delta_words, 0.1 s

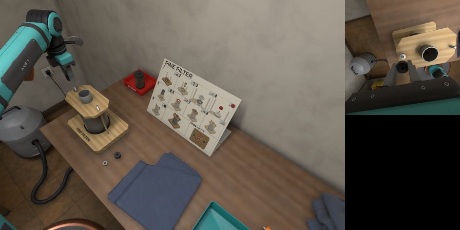R -422 546 665, 0 100 0, 75 0 -66, 28. Base. Camera 1654, 1 76 65, 100 -1 0

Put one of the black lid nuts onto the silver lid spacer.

R right 1 down 33 tipaway 0 close 28 B500500500
